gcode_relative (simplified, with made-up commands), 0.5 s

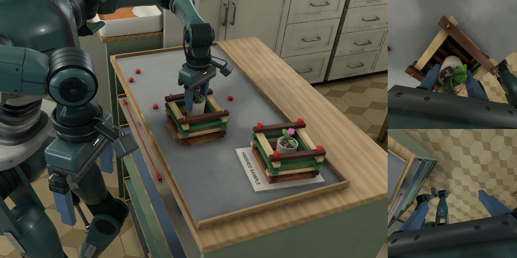R 367 -311 290, 0 0 -100, 0 -100 0, 110. L 372 255 108, 0 1 -100, -38 -93 -1, 53. Base. Camera 651 -709 781, -22 76 -61, 95 31 5

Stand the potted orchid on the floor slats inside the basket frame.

T2 G91 G1 X2.0 Y0.8 Z-14.2 A0.0 B0.0 C0.0 S50.8
